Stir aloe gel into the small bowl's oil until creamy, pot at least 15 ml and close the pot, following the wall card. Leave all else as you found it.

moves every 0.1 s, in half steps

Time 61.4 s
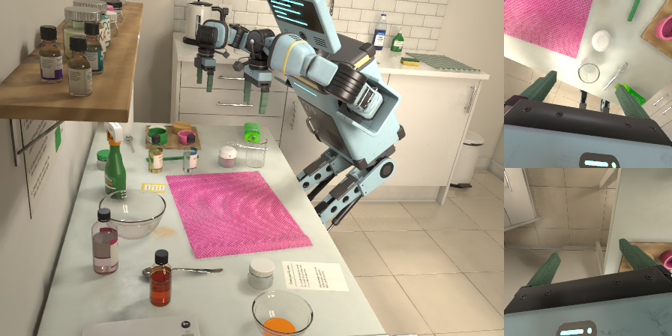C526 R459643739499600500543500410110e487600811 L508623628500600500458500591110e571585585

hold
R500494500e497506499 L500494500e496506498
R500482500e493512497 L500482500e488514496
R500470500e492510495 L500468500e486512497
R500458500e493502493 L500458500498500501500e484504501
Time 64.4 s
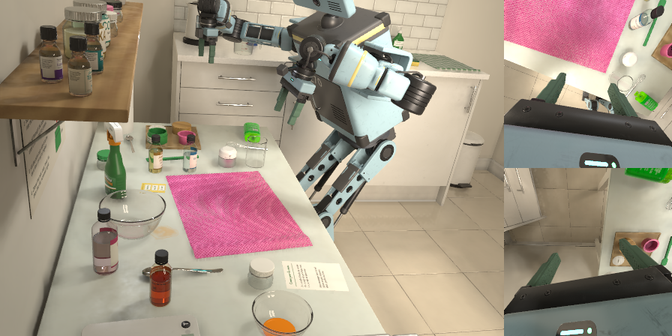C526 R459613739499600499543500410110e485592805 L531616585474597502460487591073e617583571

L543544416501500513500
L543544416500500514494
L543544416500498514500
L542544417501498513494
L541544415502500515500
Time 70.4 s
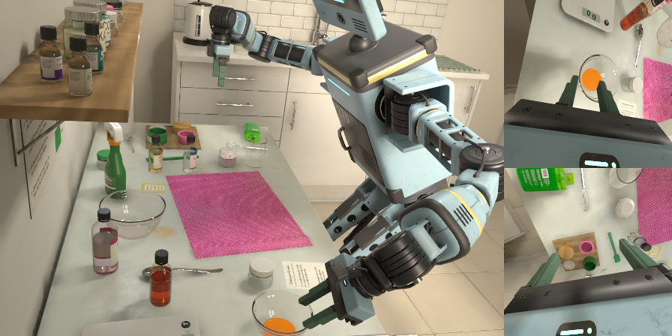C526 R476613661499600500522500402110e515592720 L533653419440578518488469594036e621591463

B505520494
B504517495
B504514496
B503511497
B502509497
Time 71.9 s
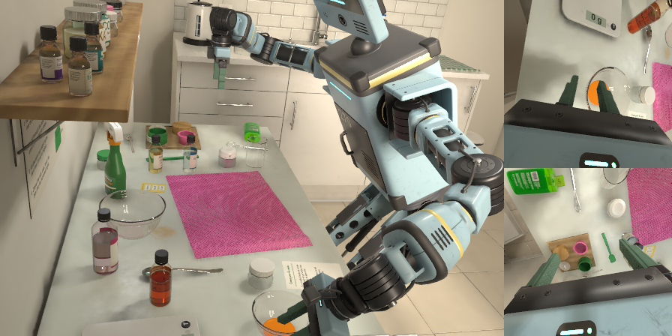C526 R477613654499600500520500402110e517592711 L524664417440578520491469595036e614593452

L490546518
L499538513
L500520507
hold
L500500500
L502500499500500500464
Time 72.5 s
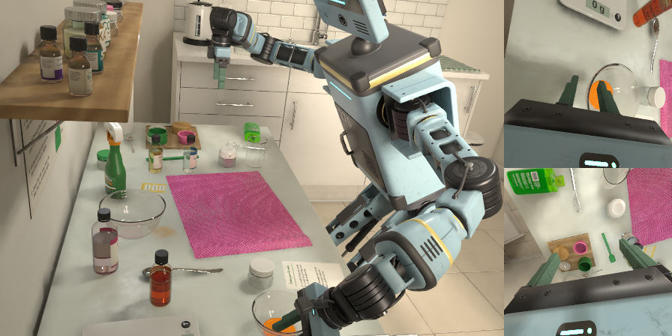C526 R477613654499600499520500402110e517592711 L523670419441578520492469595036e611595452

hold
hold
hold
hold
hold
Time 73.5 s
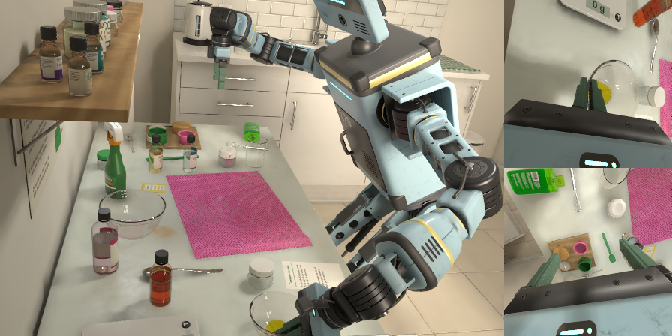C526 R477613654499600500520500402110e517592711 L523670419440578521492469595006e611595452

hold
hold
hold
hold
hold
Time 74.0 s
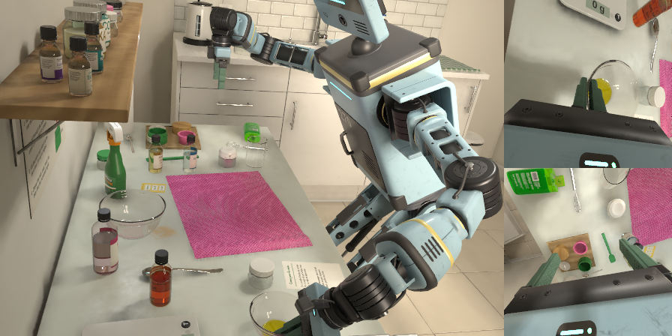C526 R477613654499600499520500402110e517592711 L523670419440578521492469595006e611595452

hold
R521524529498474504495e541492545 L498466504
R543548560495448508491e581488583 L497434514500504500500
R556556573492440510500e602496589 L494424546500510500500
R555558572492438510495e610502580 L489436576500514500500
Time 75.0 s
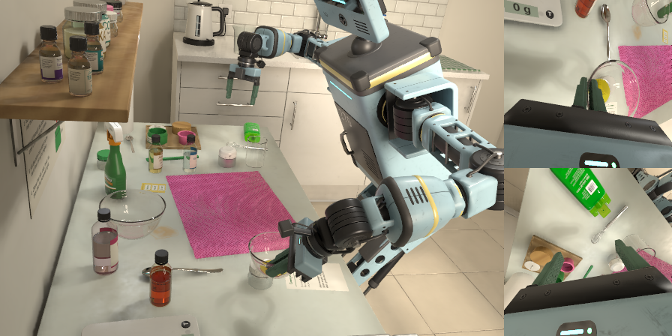C526 R499637683493599485589499454096e563587740 L518652451446578532511470595006e621589453

R555556567489438505496e594476514 L483500608503520501500
R555556567489438505500 L483500608503520501500
R552550564490442504500 L484498610502520499500
R533530541494464502500 L486498608500518500500
R511510514 L485500607500518500500
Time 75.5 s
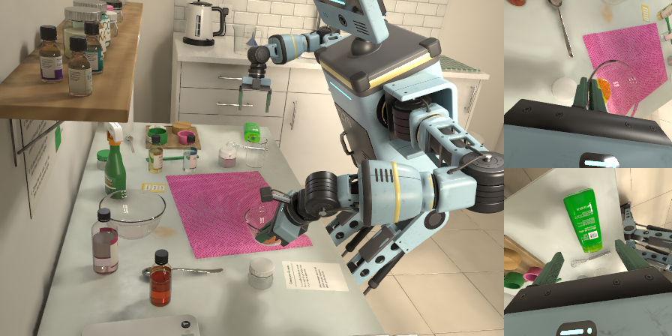C526 R512650700501596474600500502096e582581742 L513651481453578541528469591006e615592452

L484500605502520499500
L485500607502520499500e447508498
L486500608503520501500e442506501
L485498607503520501500
L485500607502518499500
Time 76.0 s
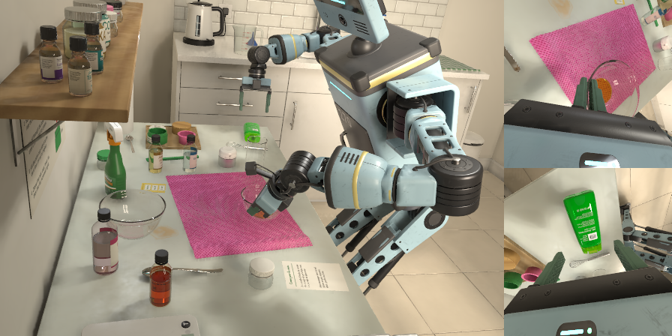C526 R512651700501597474600500503092e582581742 L508652511461578550545469584006e600595452

L485498607500518500500
L485498607500520500500
L485500607502520499500e415508523
L487502606502518499500
L487502606500518500500
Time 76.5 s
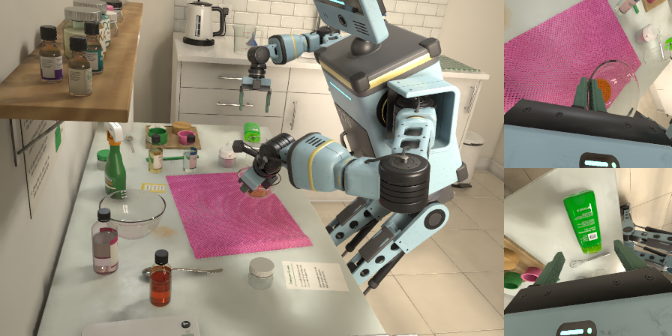C526 R512651700501597474600500503092e582581742 L504652540471578555559469575006e577598458

R500500500 L486510604502520499500
L484518602502520499500
L486528597501518502500e424522555
L488538588501516502500e434522556
L493552559502512499500e457530544
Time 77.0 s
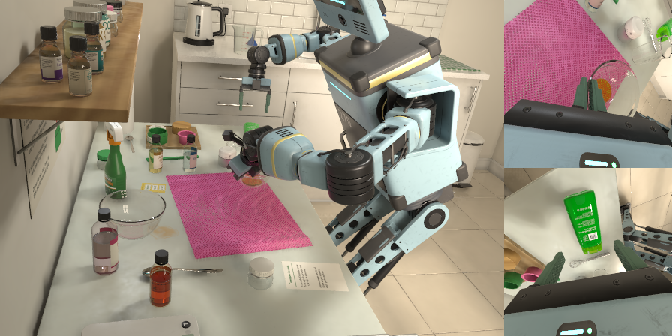C526 R512651700501597474600500503092e581581742 L500658568481578560571469563006e555604472

L498560530e481534526
L501544509e496524509
L500524500e500512504
L500514500
L500512500
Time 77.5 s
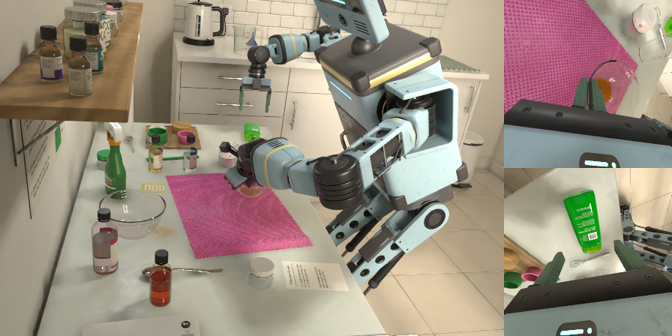C526 R512651700501597474600500503092e582581742 L499669572483578560573469561006e552610476

hold
hold
hold
hold
hold
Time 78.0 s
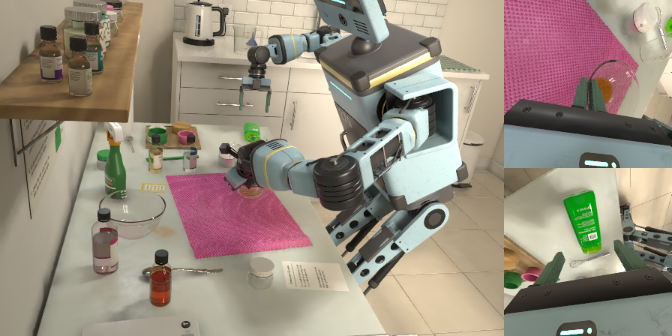C526 R512651700501597474600500503092e581581742 L499670572483578561573468561006e552611476

hold
hold
hold
hold
hold
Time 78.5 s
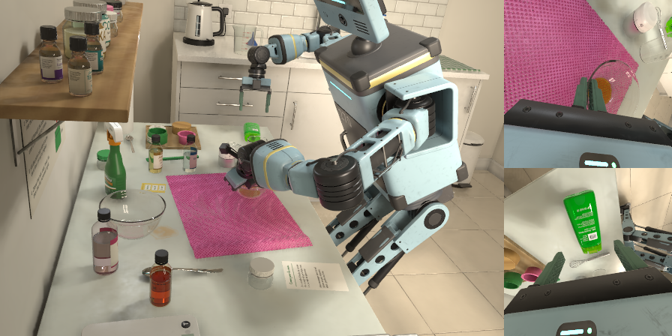C526 R512651700501597474600500503092e581581742 L499670572483578561573468561006e553611476

hold
hold
hold
hold
hold
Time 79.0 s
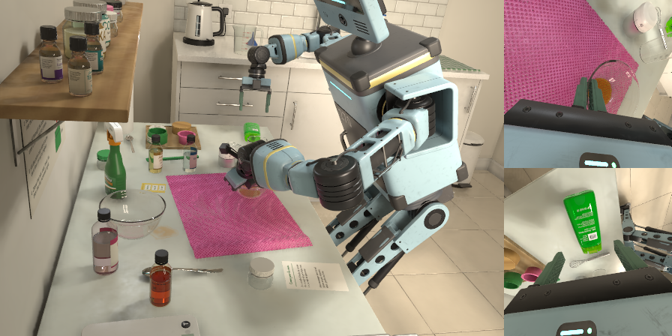C526 R512651700501597474600500503092e581581742 L499670572483578561573468561006e553611476

hold
L500500500500500500500
hold
hold
hold
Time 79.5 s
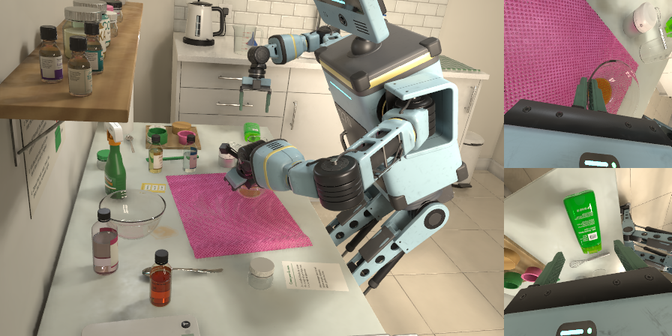C526 R512651700501597474600500503092e581581742 L499670572483577561573468561006e553611476

hold
L500500500500500500530
hold
hold
hold
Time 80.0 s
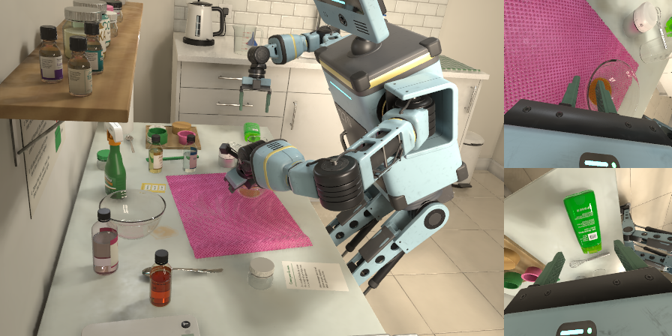C526 R512651700501597474600500503092e581581742 L499670572483577561573468561036e553611476

hold
hold
L500486500
L500458500
L500430500
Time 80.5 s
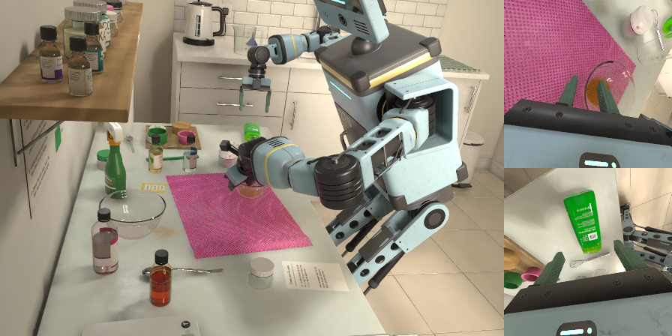C526 R512651700501597474600500503092e581581742 L499665572483577561573468561036e553609475

L500414500498502501500
L500426500
L500464500e496476498
L500492500
hold
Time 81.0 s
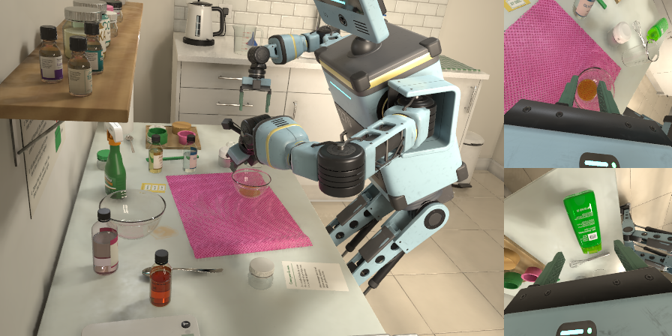C526 R512651700501597474600500503092e581581742 L499651572483578560573469561036e552602474

L500500500
R500514496491498501500
R501540487471498499500
R502560485455500500500
R502566485451502501500
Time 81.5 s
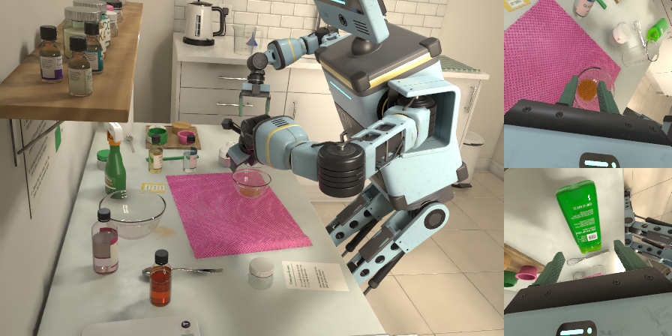C526 R512658697502590456600500504092e581582742 L499651572483578560573469561036e552602474

R501562487458502501500
R499556491471502499500
R500548496486500500500
R501542497
R502530499498500501500
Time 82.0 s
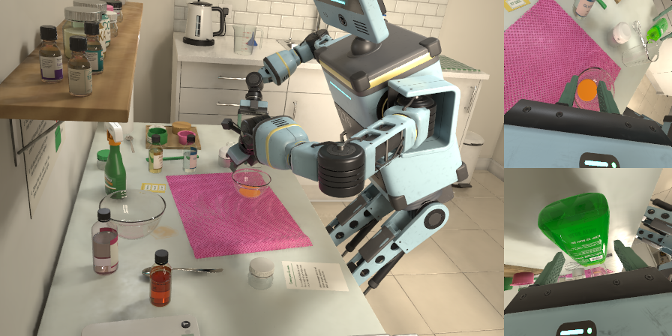C526 R512673695502577436600500503092e574587742 L499651572483578560573469561036e552602474

R500514500
R500504500500500500471
R500500500
hold
hold
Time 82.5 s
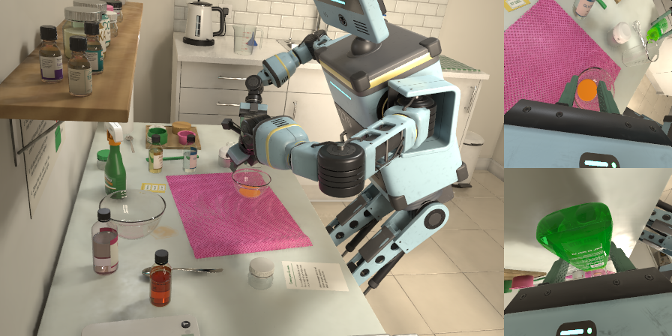C526 R512675695502577436600500503064e573587742 L499651572483578560573469561036e552602474

hold
R500498500500500500497
hold
hold
R500500500
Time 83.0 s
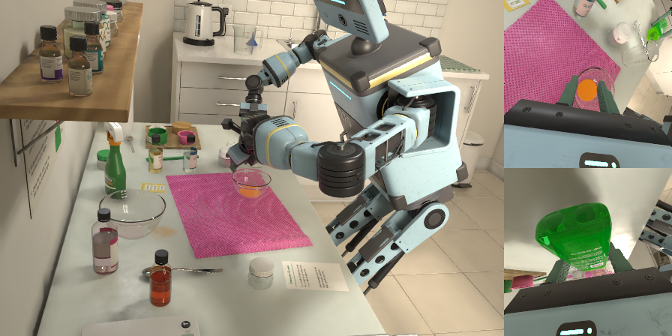C526 R512675695502577436600500503065e573587742 L499651572483578560573469561036e552602474

hold
hold
hold
hold
hold
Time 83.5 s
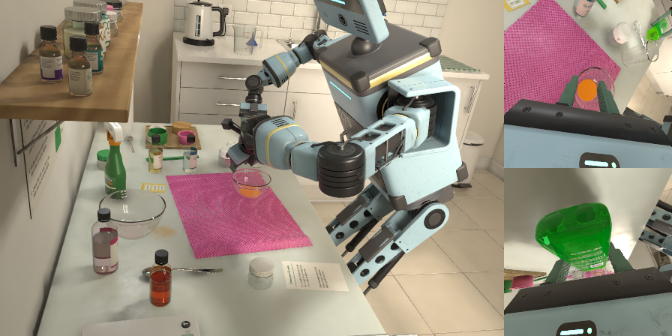C526 R512675695502577436600500503065e573587742 L499651572483578560573469561036e552602474

hold
hold
hold
hold
hold
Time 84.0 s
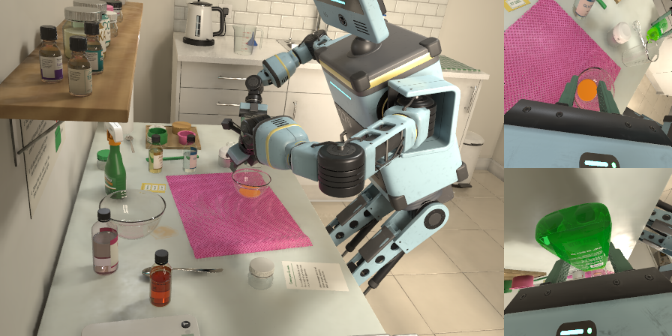C526 R512675695502577436600500503065e573587742 L499651572483578560573469561036e552602474

hold
hold
hold
R500466500 L507500462
R500432496503498501500 L516500424
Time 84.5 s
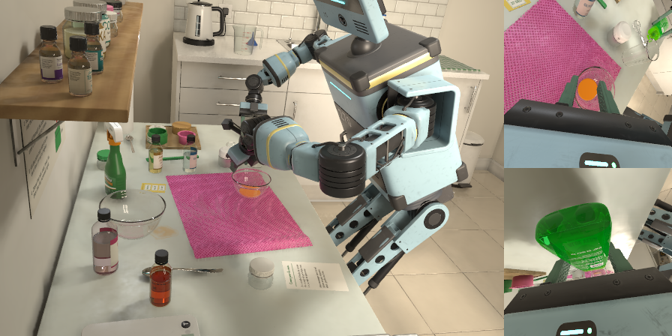C526 R512672695502576436600500503065e574586742 L500651569483578560573469561036e554602472

R500412486510496501500 L519500407
R499408477517492501500e529488501 L518500417
R497408473520488502500 L509500451
R494416473520488502500 L502502485
R498450482514494500500
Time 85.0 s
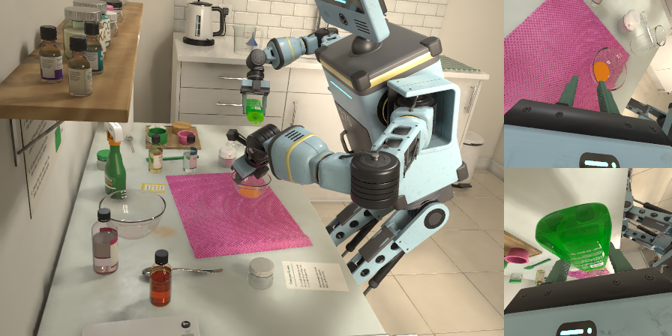C526 R512648690505586448599501511065e580583742 L503651552483578561573469561036e567601463

R500482493 L500500500
hold
hold
hold
hold
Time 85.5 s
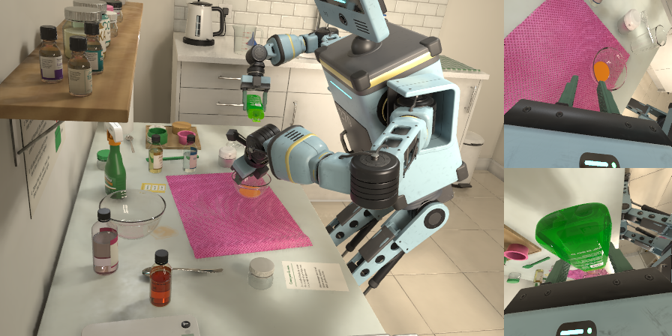C526 R512646689505587450599501511065e580583742 L503651552483578561573469561036e567601463

hold
hold
hold
hold
hold
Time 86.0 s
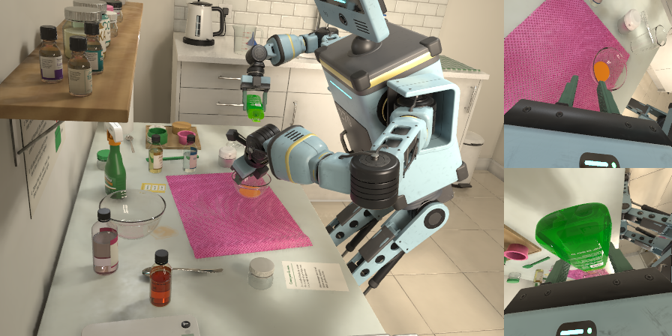C526 R512646689505587450599501511065e580583742 L503651552483578561573469561036e567601463

hold
R497466469510494501500 L507500462
R495438437521488503500 L514500425
R494438416527486504500 L516500407
R494454409527488504500 L517500415
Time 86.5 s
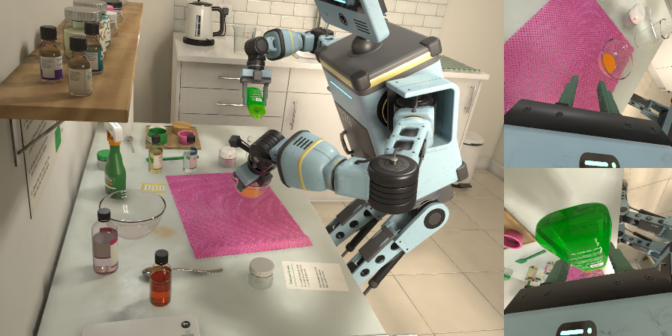C526 R512637677506592462598501518065e572584742 L506651539483578561573469561036e577600458

R492474406525488503500 L511500450e535488485
R492488401524488504500 L502500485
R491496397525488506500
R491498397525488506500e355528424
R491498397525488506500e359516405
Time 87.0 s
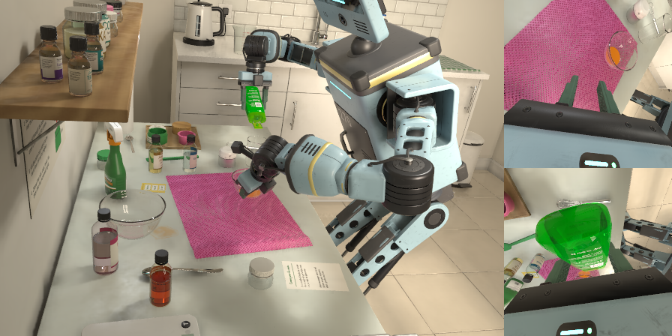C526 R510633650505599486596500529065e535593728 L507651533483578561573469561036e581599457

R492500398523488507500e370510386
R491500397521486508500e385500372
R493500396521486508500e402474368
R493498396521488508500e421438368
R491498397523488509500e438426362 L502500499
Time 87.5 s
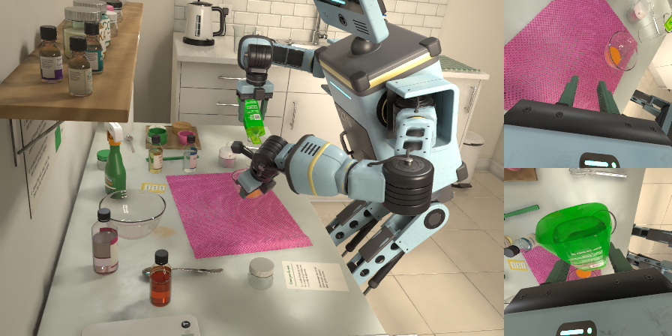C526 R508633622498600509592498540065e506588694 L507651533483578561573469561036e581599457

R489498398523488509500e456430353
R491500397523488509500e472438352
R491504397521486510500e492438349
R491512399521486510500e502466354
R490526402522488512500e515480356
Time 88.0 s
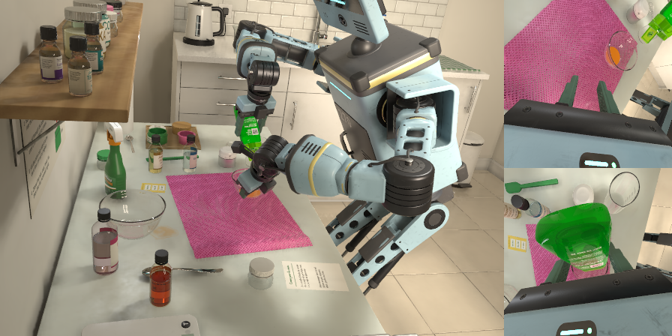C526 R505634594486595529587497550065e501572653 L507651533483578561573469561036e581599457

R492538413521488510500e524490366
R495526447511492507500e520494419
R500508481e507500474
R501500502498500501496
R502500503498500501508
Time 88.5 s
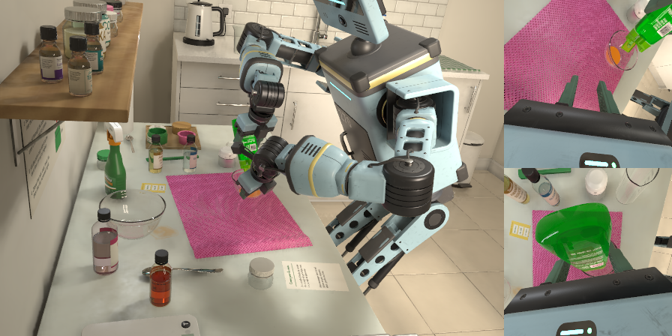C526 R504640582479590538584497554065e504571635 L507652533483578561573469561036e581599456

hold
hold
hold
hold
R500498500
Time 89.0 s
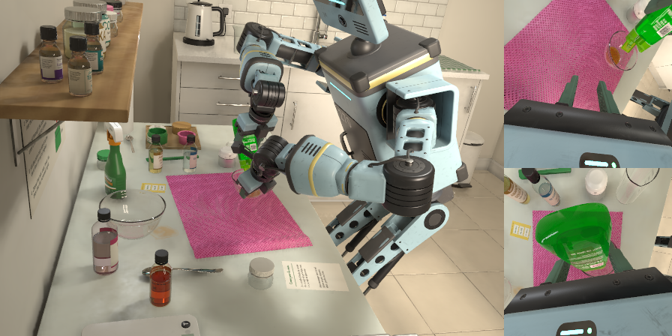C526 R504640582479590537584497554065e504571635 L507651533483578561573469561036e581599456

R500498500502500499500
hold
hold
hold
hold
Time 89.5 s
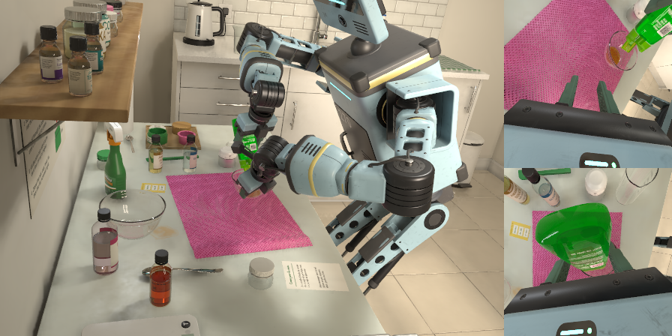C526 R504640582479590538584496554065e504571635 L507651533483578561573469561036e581599456

hold
hold
hold
hold
hold
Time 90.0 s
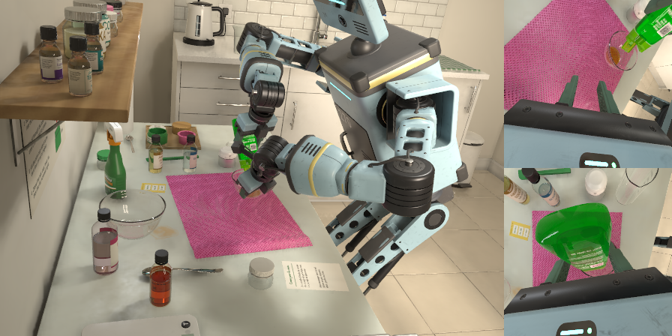C526 R504640582479590538584496554065e504571635 L507651533483578561573469561036e581599456

hold
hold
hold
hold
hold
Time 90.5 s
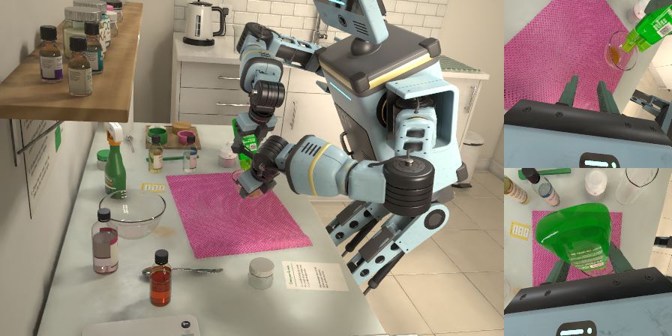C526 R504640582479590538584497554065e504571635 L507651533483578561573469561036e581599456

hold
hold
hold
hold
hold
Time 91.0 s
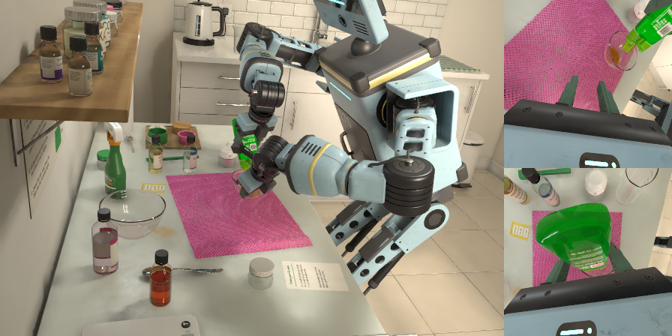C526 R504640582479590538584497554065e504571635 L507651533483578561573469561036e581599456

hold
hold
R500500500500500500490
hold
hold
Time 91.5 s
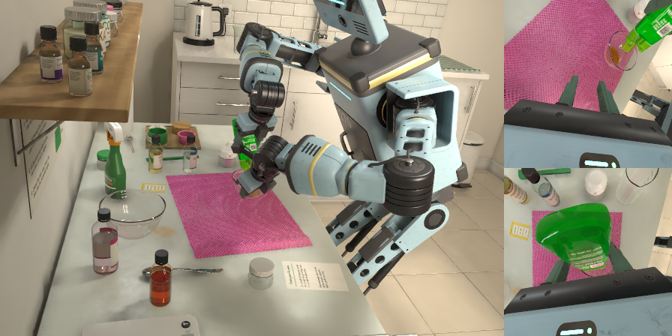C526 R504640582479590538584497554064e504571635 L507651533483578561573469561036e581599456

hold
hold
hold
hold
hold
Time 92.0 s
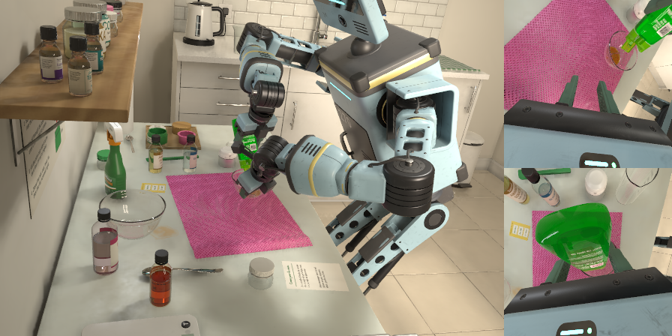C526 R504640582479590538584496554064e504571635 L507651533483578561573469561036e581599456

hold
hold
hold
hold
hold
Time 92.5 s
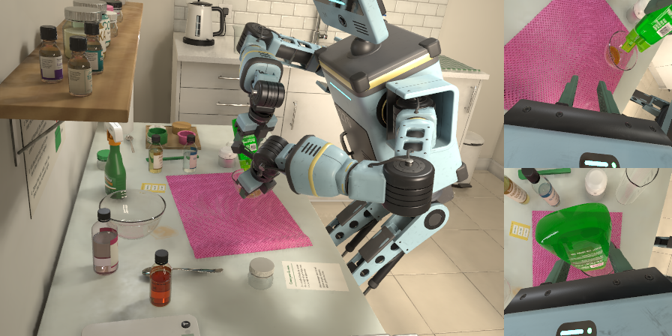C526 R504640582479590538584496554064e504571635 L507651533483578561573469561036e581599456

hold
hold
hold
hold
hold
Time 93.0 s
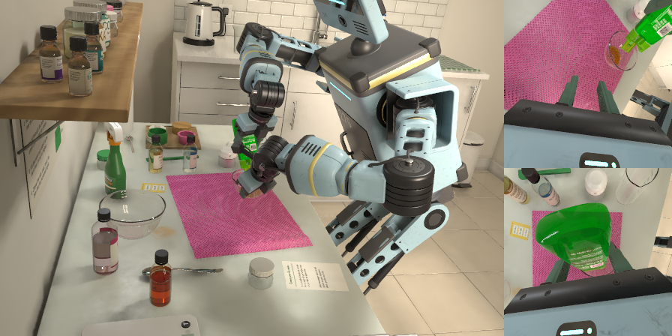C526 R504640582479590538584496554064e504571635 L507651533483578561573469561036e581599456

R500498500500500500508
hold
hold
hold
hold
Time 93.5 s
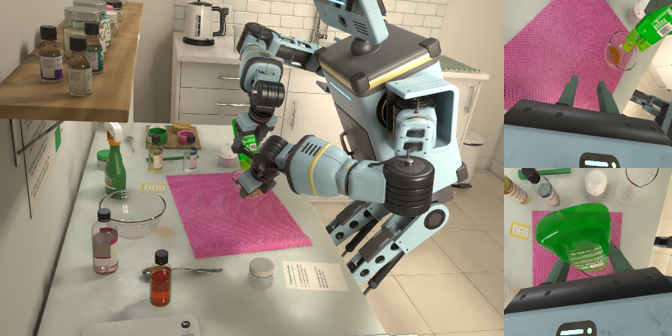C526 R504640582479590538584496554065e504571635 L507651533483578561573469561036e581599456

hold
R500500500500500500490
hold
hold
hold
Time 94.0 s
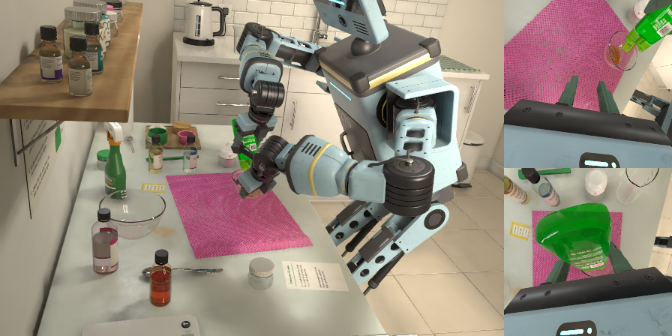C526 R504640582479590538584496554064e504571635 L507651533483578561573469561036e581599456

R502498499
hold
hold
hold
hold
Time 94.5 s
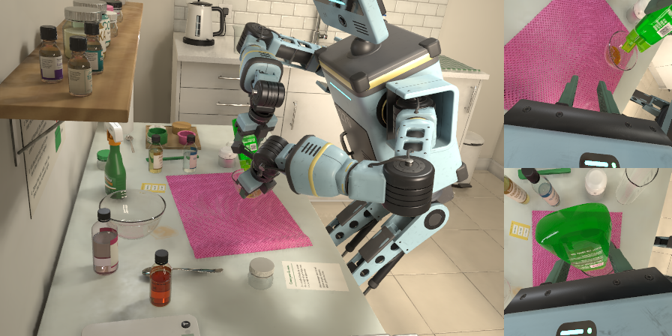C526 R504640582479590538584496554064e504571635 L507651533483578561573469561036e581599456

hold
hold
hold
hold
hold
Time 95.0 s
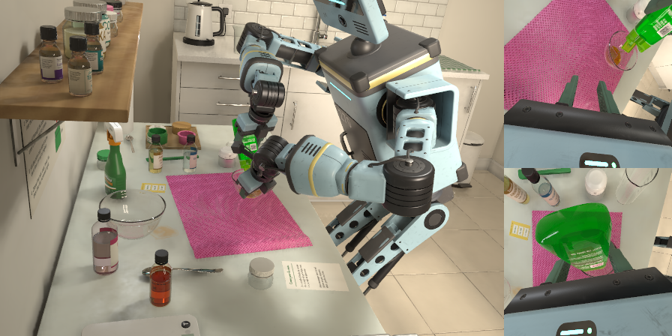C526 R504640582479590538584496554064e504571635 L507651533483578561573469561036e581599456

hold
hold
hold
hold
R500500500500500500508
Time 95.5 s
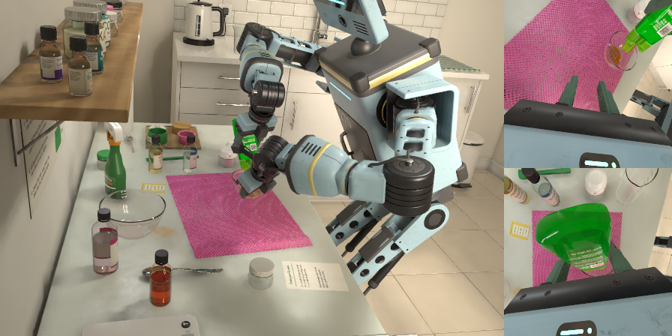C526 R504640582479590538584496554064e504571635 L507651533483578561573469561036e581599456

hold
hold
R500498500
hold
hold
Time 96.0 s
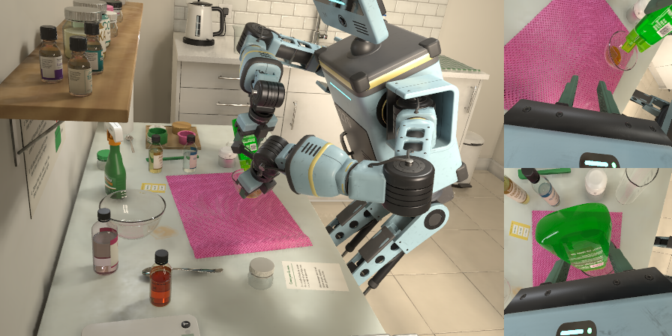C526 R504640582479590538584496554065e504571635 L507651533483578561573469561036e581599456

hold
hold
hold
hold
R500500500500500500492
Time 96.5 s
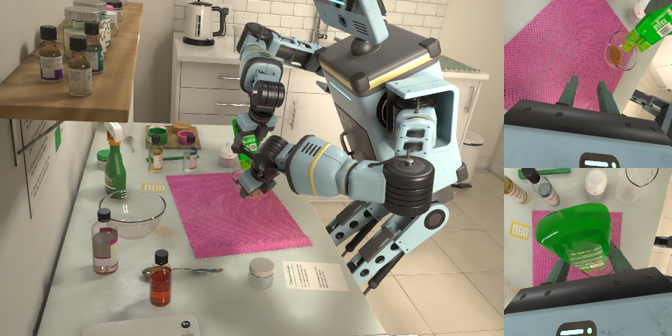C526 R504640582479590538584496554065e504571635 L507651533483578561573469561036e581599456

hold
hold
R500498500
hold
hold
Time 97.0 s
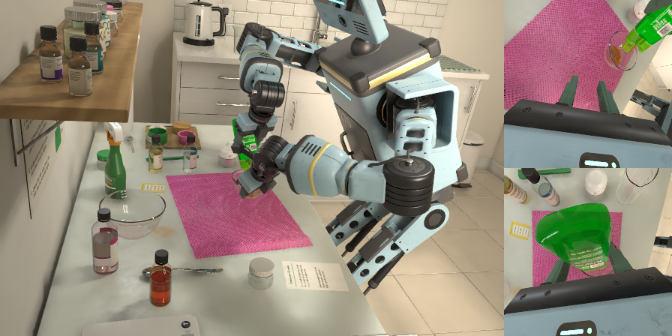C526 R504640582479590538584496554064e504571635 L507651533483578561573469561036e581599456

hold
hold
hold
hold
hold
